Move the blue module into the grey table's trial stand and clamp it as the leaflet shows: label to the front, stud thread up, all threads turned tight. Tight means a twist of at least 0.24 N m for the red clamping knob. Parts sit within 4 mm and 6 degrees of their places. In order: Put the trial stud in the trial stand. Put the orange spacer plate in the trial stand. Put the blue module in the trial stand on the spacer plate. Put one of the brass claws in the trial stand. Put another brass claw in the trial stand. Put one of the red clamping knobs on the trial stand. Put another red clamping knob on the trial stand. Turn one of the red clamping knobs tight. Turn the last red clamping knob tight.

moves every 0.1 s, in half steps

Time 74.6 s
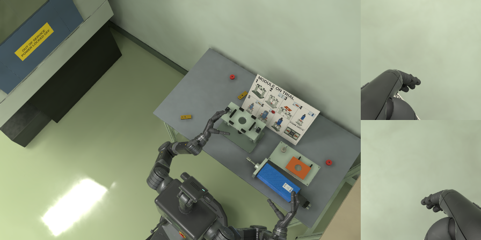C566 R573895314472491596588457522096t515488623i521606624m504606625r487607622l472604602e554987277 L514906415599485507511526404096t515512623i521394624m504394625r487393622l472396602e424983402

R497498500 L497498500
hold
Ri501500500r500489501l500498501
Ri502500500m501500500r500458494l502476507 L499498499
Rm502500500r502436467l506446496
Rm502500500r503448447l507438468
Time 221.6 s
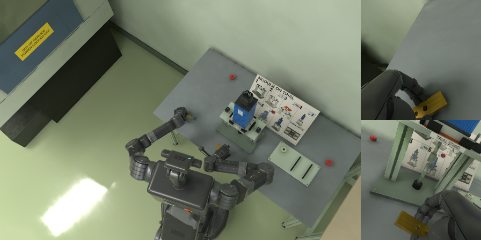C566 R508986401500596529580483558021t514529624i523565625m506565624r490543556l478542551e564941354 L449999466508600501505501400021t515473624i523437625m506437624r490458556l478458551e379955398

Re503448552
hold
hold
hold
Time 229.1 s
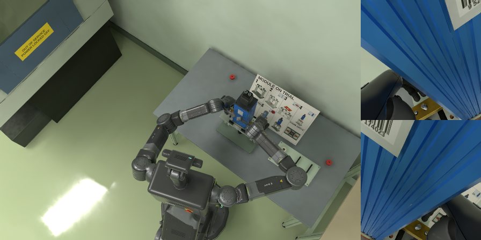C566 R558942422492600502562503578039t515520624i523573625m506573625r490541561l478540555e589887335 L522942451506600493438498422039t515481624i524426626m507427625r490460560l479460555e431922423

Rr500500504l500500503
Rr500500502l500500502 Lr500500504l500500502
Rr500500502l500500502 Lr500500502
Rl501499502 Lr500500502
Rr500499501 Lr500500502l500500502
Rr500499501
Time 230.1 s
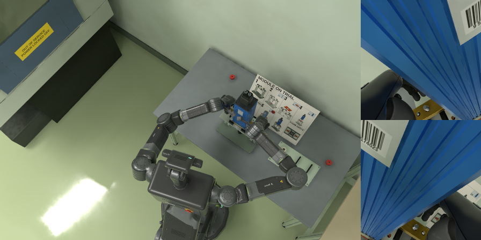C566 R558939422493600502562503578039t515519624i523574625m506574625r490540566l479539559e589886334 L522939451506600493438498422040t515481624i524426626m507426626r490460566l479461560e431921424

R510454485503504500500 L491456503
R519462471504508499500 L490456501501500499500
R532480455507512496500 L492464500
R541500444509514492500 L493474498503500497500
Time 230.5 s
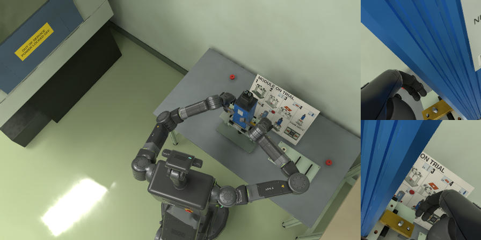C566 R563933416494600506566499575039t515519624i523574625m506574625r490540566l479539559e591885328 L521932452507600494438499422040t515481624i524426626m507426626r490460566l479461560e431918425

R541512444509514492500 L493484498
R529514455507510493500
R516508473504506496500
R504504487501504499500
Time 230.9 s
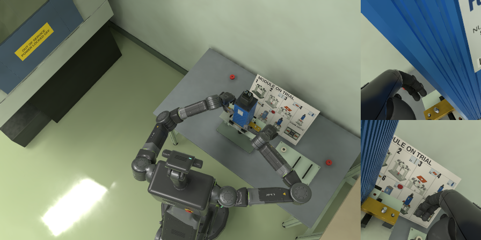C566 R569936408499599510571494570039t515519624i523574625m506574625r490540566l479539559e592888317 L521931451508600495438500422040t515481624i524426626m507426626r490460566l479461560e431917425

hold
hold
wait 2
Rt500497501i500505501m499496498
Rt500487502i498516502m499483488
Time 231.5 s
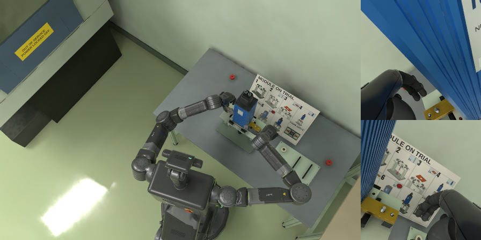C566 R569936408499599510571494570040t515519625i523575626m506573625r490540566l479539559e592888317 L521931451508600494438500422040t515481624i524426626m507426626r490460566l479461560e431917425

Rt500477501i496522501m499471468
Rt500473498i495526497m500475458
Ri494517496m501487464
Rt500490497m501497480
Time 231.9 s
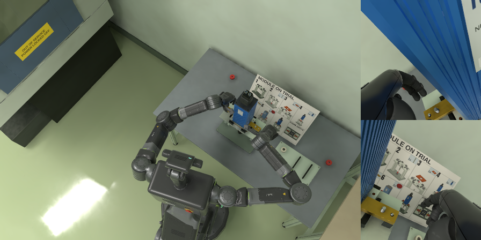C566 R569936408499599510571494570066t515492624i518603625m506544583r490540566l479539559e592888317 L521931452508600494438500422040t515481624i524426626m507426626r490460566l479461560e431917425

Ri497503499
Rm500500497
hold
hold
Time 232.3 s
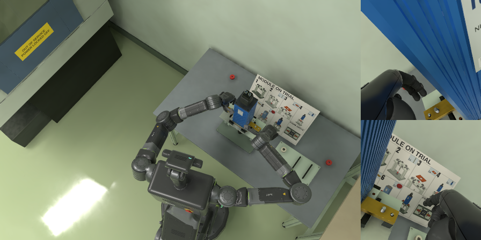C566 R569936408499599510571494570072t515488623i515606624m506543574r490540566l479539559e592888317 L521931451508600494438500422040t515481624i524426626m507426626r490460566l479461560e431917425

R510504496501502499500t500508502i500497501
R527512491503506500500t500514502i500492502
R553526482504514499500t500515501i499489501
R573534477506520500500t500507500i500488501
